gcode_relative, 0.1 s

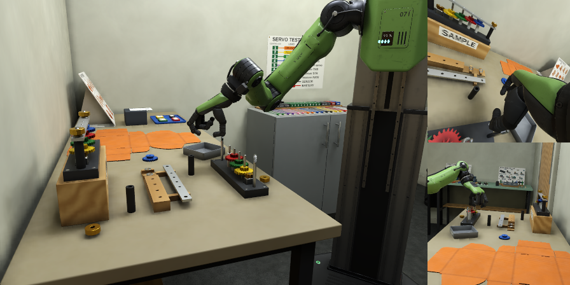R 448 -442 99, 1 -6 -100, 31 -95 6, 22, tips 17 21 107, 17 72 108, 7 43 74, -10 40 66. Base. Camera 1215 44 312, -83 -50 -24, -52 86 0

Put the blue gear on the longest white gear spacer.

G91 G1 X0.9 Y-12.8 Z-2.8 A0.1 B0.0 C-3.4 S21.8
